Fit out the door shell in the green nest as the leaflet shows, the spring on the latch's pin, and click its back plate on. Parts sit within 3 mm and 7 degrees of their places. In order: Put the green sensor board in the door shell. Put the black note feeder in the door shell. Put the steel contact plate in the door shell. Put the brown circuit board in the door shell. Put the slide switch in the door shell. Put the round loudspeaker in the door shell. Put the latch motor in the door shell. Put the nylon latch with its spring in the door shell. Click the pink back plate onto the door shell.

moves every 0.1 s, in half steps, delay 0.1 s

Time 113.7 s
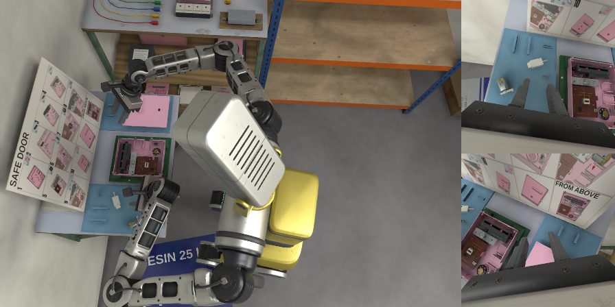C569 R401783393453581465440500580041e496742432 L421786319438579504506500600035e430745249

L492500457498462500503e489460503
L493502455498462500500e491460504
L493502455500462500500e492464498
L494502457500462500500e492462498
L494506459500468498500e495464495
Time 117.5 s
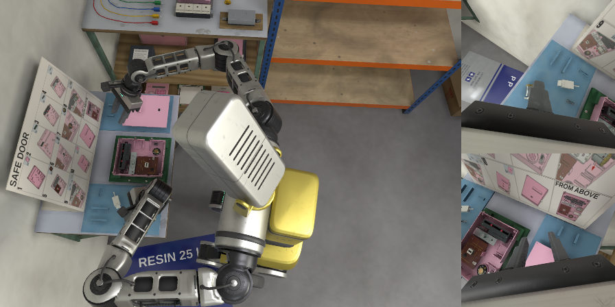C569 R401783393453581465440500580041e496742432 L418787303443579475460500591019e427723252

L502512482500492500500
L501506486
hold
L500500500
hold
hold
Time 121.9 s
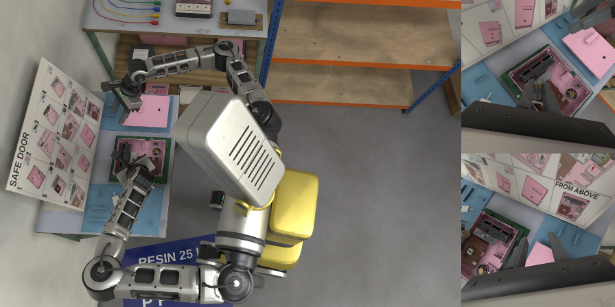C569 R401783393453581465440500580041e496742432 L416785352464579550581500558019e427716258

L501500546500538500500e503490528
L503500546500540500500e503494528
L503500546502540500500
L503504546502540500500
L503508544500540500500
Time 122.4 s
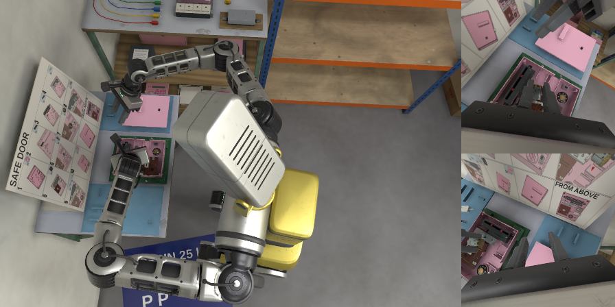C569 R401783393453581465440500580041e496742432 L417785366486579560598500522019e428716267

L504514542500538500500
L504522534500528500500
L502526525501516502500
L501518513501508502500
hold
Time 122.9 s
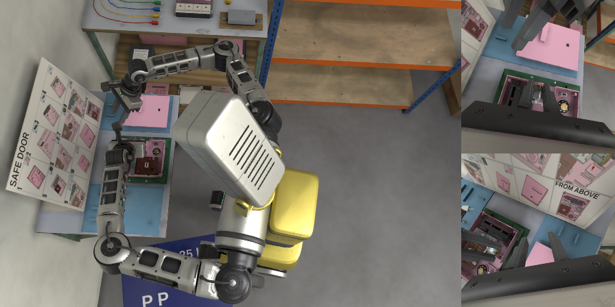C569 R401783393453581465440500580041e496742432 L418790375502578562600500497019e429727273

hold
hold
L498500500498500500500
hold
L498506501
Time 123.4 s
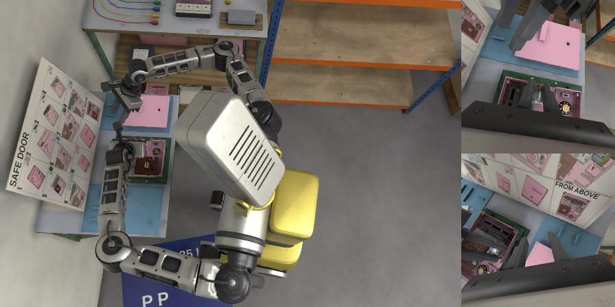C569 R401783393453581465440500580041e496742432 L418790375502579562600500497019e429727273

L498512500
L500514500
L500512500
L500508500
hold
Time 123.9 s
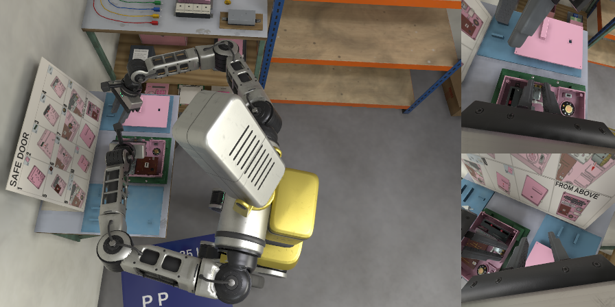C569 R401783393453581465440500580041e496742432 L417793376502579562600500497019e429729274

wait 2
L502500500
hold
L502500500
L502500500500500500510
L500500500500500500504
L500496500
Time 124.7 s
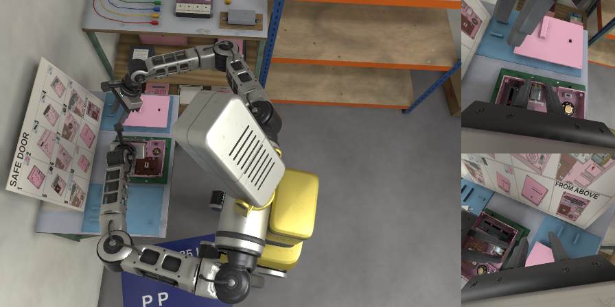C569 R401783393453581465440500580041e496742432 L418793376502579562600500497022e429729274

L500480498
L501460496500498500500
L498440485500488500500
R501500496500498500500 L497432470500478500503
R502500476500488500500 L498444444502472500500
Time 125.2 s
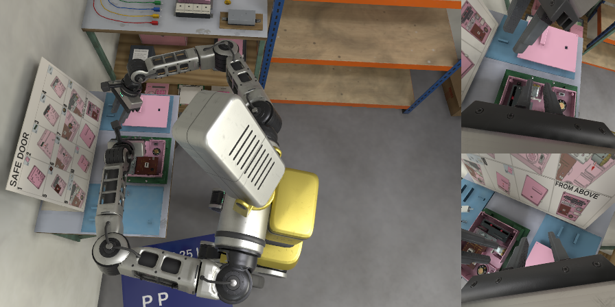C569 R401783393453581465440500580041e496742432 L417781372497579562600500505026e428719269

R502502453500476500500 L500462418502470500503
R500504436500468500500 L502482402500468500500
R502504428500462500500 L503494400500468498503
R502504426500460500500 L503500398502468499500e510474418
R504502427500462500500 L502502395502466500503
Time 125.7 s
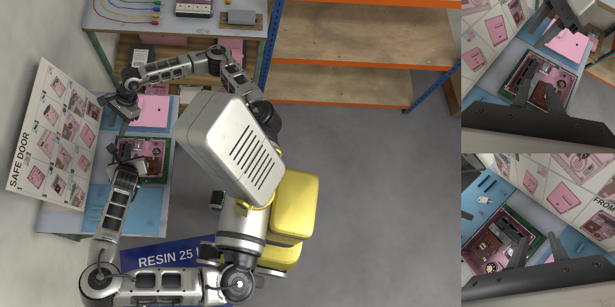C569 R401784377465581452419500559041e488745427 L418776347479578560594500533032e430705248

R504502427500462500500 L502502395500466500500
R504504427500462500500 L501502397500468500503
R504504427500460500500 L501502399500468500500e524514413
R504504429500460500500 L502502402500470500503e530510421
R504502429500462500500 L501502414500472500500e530510429
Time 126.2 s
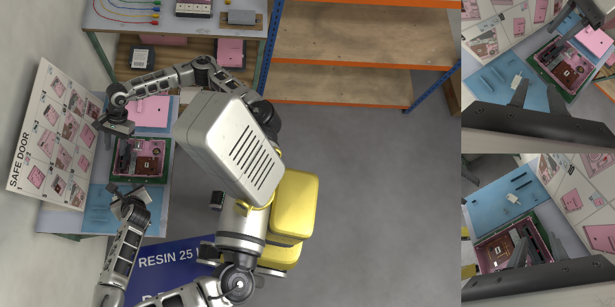C569 R402785357485581443403500526041e476747418 L419776320462577552581500559041e435708225

R504504429500462500500 L500502426500476500500e530512439
R504504429500462500500 L500502442500486500500e528508454
R505504431500462500500 L501502457498494500500
R505504431500462500500 L502502476
R505502431500462500500
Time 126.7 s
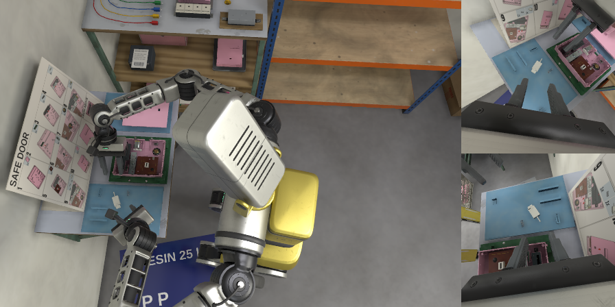C569 R403786338506581441400500490041e464748404 L419776306456577547573500568041e442709213

R503506431502462500500 L500500500500500500500
R504510435502464500500
R503514447500474500500
R502518461500486500500
R499512479
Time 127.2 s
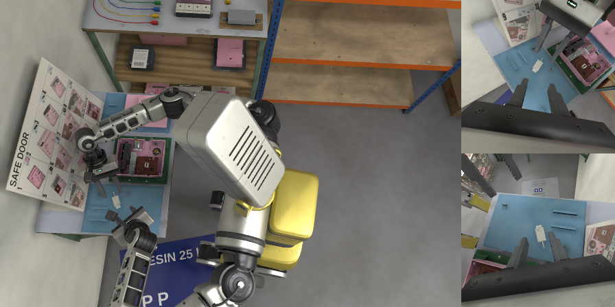C569 R404789323521581445407500464041e456747388 L419776306456577547573500568041e442710213

R500504494
hold
hold
R500518500500498500492
R500532500500496500500
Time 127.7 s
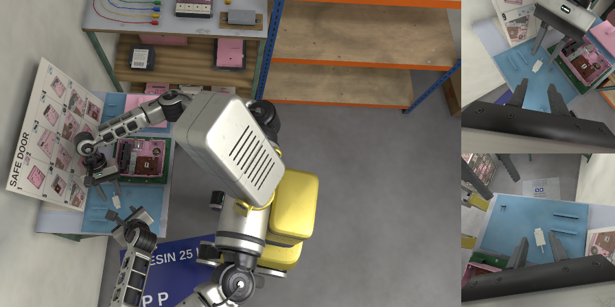C569 R404790322521581446407500463035e455747387 L419776306456577547573500568041e442710213

R500534500
R500526500
R500516500
hold
hold
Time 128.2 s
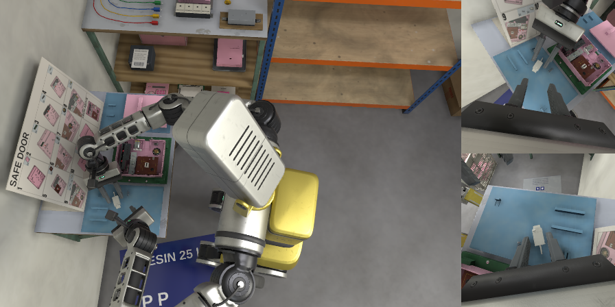C569 R404796322522581446408500462033e456749385 L419776306456577547573500568041e442710213

R500500500500500500467
hold
hold
hold
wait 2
R502482499
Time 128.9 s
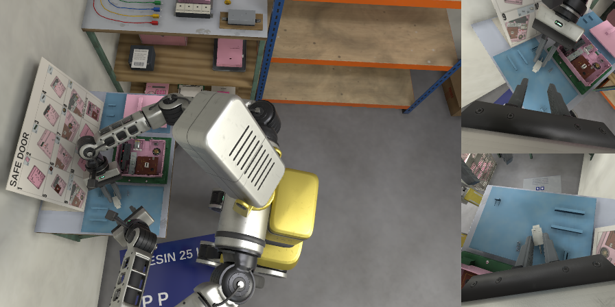C569 R404796322522581446408500462019e456749385 L419776306456577547573500568041e442710213

R507466496500502500500
R519464490500514500500
R531476485500526500500
R537494483500532500500
R538510481498532500500
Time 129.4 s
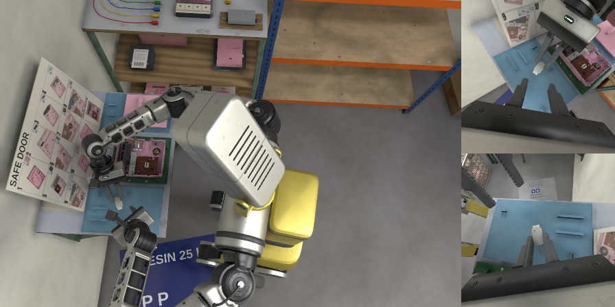C569 R410790319513582444403500477019e460750394 L419776306456577547573500568041e442710213

R529522485498522500500
R517528492500512500500
R507520498
hold
hold
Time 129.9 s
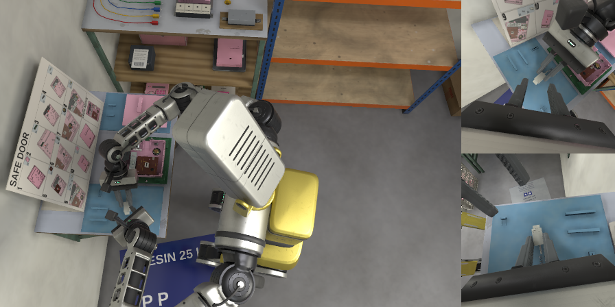C569 R414795317506581442401500489019e463754398 L419776306456577547573500568041e442710213

hold
R502506499
R507512498499502498500
R506510501
R501504511
R499502514
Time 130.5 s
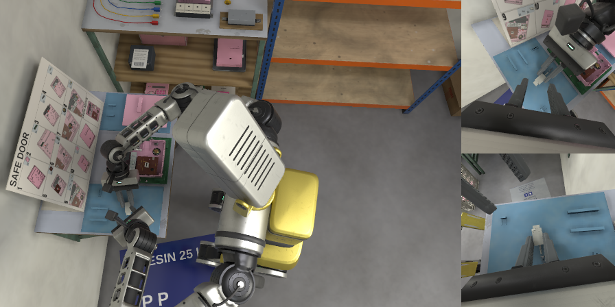C569 R415796318507581441401500489019e464755399 L419776306456577547573500568041e442710213

R499502514
R499502514
R499502514
R499502514
R499502514
